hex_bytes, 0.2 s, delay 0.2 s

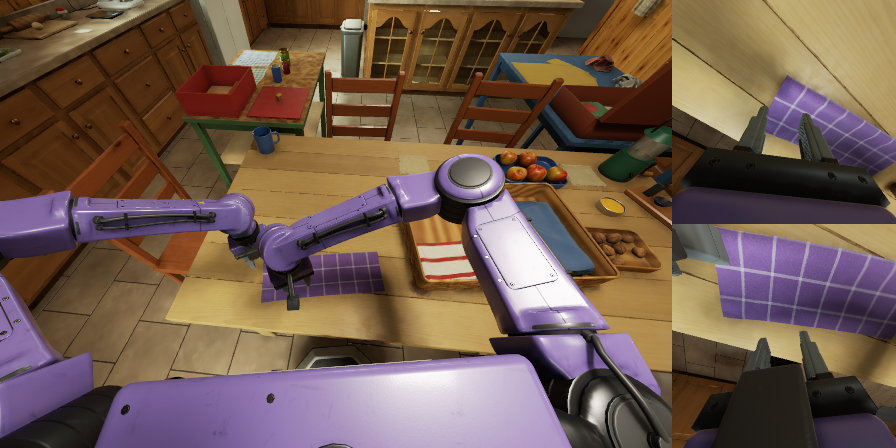R -104 585 207, 1 100 0, 91 -1 42, 44. L -217 595 284, 2 100 -5, 91 0 42, 44. Base. Camera 685, 0 82 57, 100 0 0

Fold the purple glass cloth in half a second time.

86665F8A27A782494988885A8018747C97EE948889800800800
